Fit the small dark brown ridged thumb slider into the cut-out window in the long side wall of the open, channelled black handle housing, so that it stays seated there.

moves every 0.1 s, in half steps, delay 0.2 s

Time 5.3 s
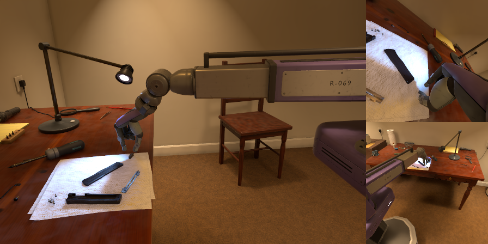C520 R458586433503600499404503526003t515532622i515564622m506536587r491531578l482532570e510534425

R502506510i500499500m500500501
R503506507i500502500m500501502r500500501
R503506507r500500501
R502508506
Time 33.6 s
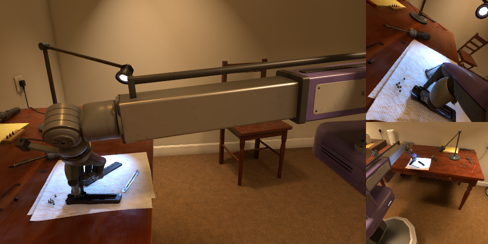C520 R437592384487599491501509600000t516538621i516559622m507533573r492529566l483530558e472538366

Rt501500500i500499500r500499500l501500500
Rt500499500i500501500r499500500l499500500
R501498502t499502500i499505501m499503513r499502512l499502512
Rt500504499i500502500m500502510r499502508l500501509
Rt500503499i500502500m500501506r500501504l501501505
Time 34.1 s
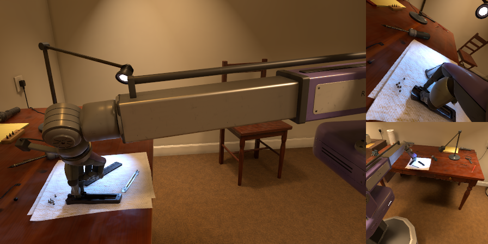C520 R437592384487599491501509600000t516538621i516562622m506533579r492530572l482531564e472538366

R503498501t499494501m500501503r500501503l500501502
Rt499492502i500498500m500501503l500501504
Rt499492502i500497500
Ri500499500m500502503r500500502
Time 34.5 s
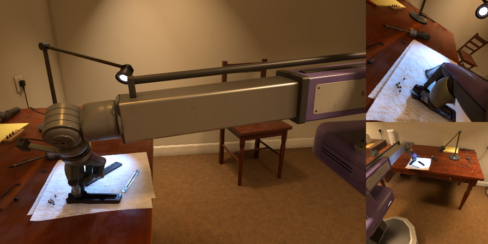C520 R437592384487599492501509600000t515535621i516562622m506535584r492531576l482532568e472538366

Rt500496500i500501500m500501502
Rt500497500
hold
hold
